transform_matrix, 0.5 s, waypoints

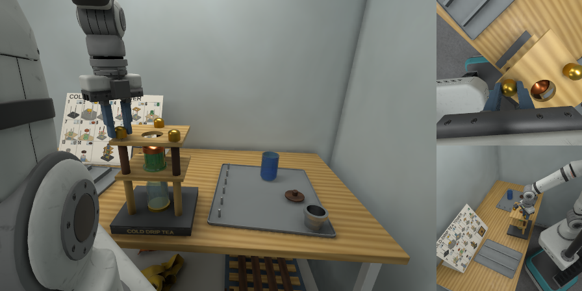R 275 264 258, 0 0 -100, 100 -1 0, 27. Base. Camera 67 -223 414, 69 62 -37, 67 -74 2
matrix: 0.005 1.000 0.004 0.275 1.000 -0.005 -0.001 0.264 -0.001 0.004 -1.000 0.258; gripper: 0.027
base: 0.000 0.000 0.000

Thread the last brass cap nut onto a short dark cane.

matrix: 0.894 0.448 0.004 0.275 0.448 -0.894 -0.002 0.265 0.003 0.004 -1.000 0.257; gripper: 0.000
